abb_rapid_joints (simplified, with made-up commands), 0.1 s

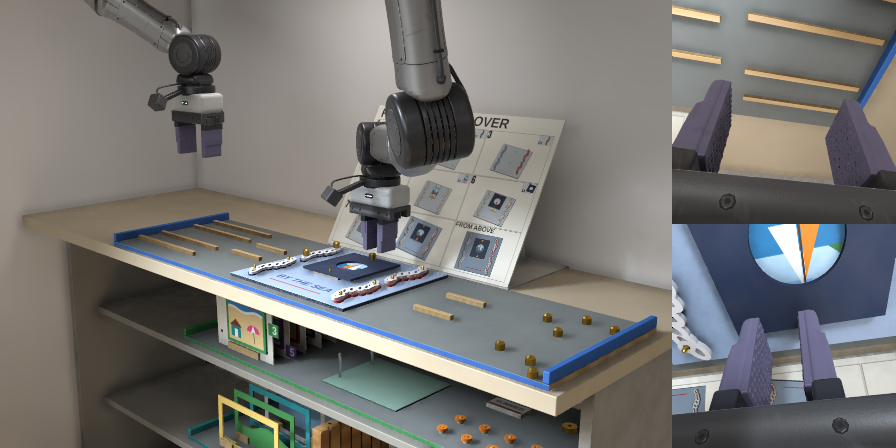R joints 6 9 -57 89 10 -84 55, 279 -6 55, 0 0 -100, -2 100 0, 22. L joints -4 77 -63 135 26 -61 72, 151 340 198, 0 0 -100, -2 100 0, 67. Torso joints 685. Base. Camera -747 -977 415, 67 71 -22, 72 -69 0
T_ROB_R: MoveAbsJ [5.7,9.2,-56.7,88.6,9.9,-84.0,54.6], v10, fine, tool0;
T_ROB_R: g_MoveTo 22.1;
T_ROB_L: MoveAbsJ [-3.8,76.8,-62.9,134.7,25.8,-61.4,71.6], v10, fine, tool0;
T_ROB_L: g_MoveTo 66.9;
Set_torso [685.0];
Set_base [0.0,0.0,0.0];

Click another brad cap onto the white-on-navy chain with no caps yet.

T_ROB_R: MoveAbsJ [3.6,16.6,-54.4,95.2,12.6,-83.9,52.7], v300, fine, tool0;
T_ROB_L: MoveAbsJ [-3.8,76.7,-62.9,134.7,25.7,-61.4,71.6], v10, fine, tool0;
Set_base [0.0,-0.1,0.0];
